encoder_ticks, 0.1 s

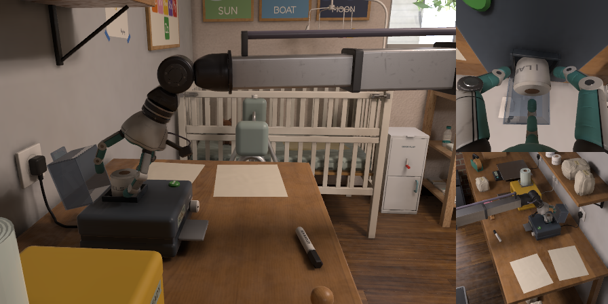R joints -7 172 209 0 -59 -61, 1005 109 129, 50 6 -86, 31 92 24, 79, tips 0 -48 147, 41 24 146, -41 24 147. Torso joints 720. Camera 722 811 408, 8 -95 -30, -100 -8 -1
1972,172,209,2045,1378,1351,79,0,-48,147,41,24,146,-41,24,147,720

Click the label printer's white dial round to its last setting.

1972,169,206,2044,1392,1352,81,0,-48,147,42,24,146,-41,24,147,720
